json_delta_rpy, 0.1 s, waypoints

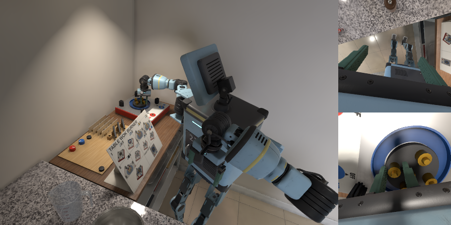R -67 -774 987, 0 -1 -100, 82 -57 0, 34. L 326 166 1287, 0 0 -100, 0 -100 0, 110. Base. Camera 762 402 1825, -59 -60 -54, -76 65 10

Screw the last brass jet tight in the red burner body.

{"right": {"position": {"x": -1.0, "y": -0.3, "z": 0.2}, "rotation": {"roll": 0.1, "pitch": 0.0, "yaw": 18.8}}, "left": {"position": {"x": 0.4, "y": 0.1, "z": -0.2}, "rotation": {"roll": 0.0, "pitch": -0.3, "yaw": 0.0}}, "base": {"forward": 0.2, "left": 0.1, "turn_left": 0.0}}
